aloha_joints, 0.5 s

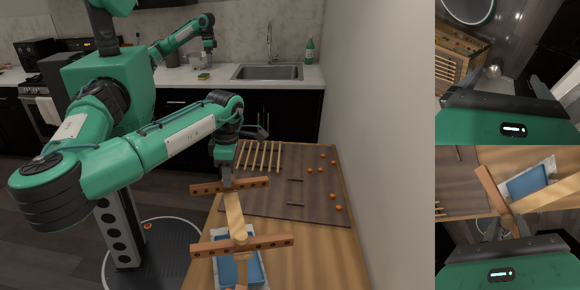R joints 105 79 -100 126 95 -91 -122, 432 -383 1062, 0 1 -100, -20 -98 -1, 38. L joints -15 86 42 120 100 -115 30, 382 502 1169, 0 0 -100, 0 100 0, 110. Torso joints 679. Base. Camera 427 -956 1504, -3 86 -51, 100 -2 -8
[-0.259, 1.495, 0.726, 2.087, 1.746, -2.010, 0.517, 1.00, 1.827, 1.385, -1.752, 2.201, 1.654, -1.596, -2.131, 0.35, 0.679, 0.000, 0.000, 0.000]

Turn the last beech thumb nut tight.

[-0.259, 1.496, 0.725, 2.086, 1.746, -2.010, 0.517, 1.00, 1.791, 1.387, -1.711, 2.205, 1.646, -1.605, -2.795, 0.00, 0.679, 0.000, 0.000, 0.000]
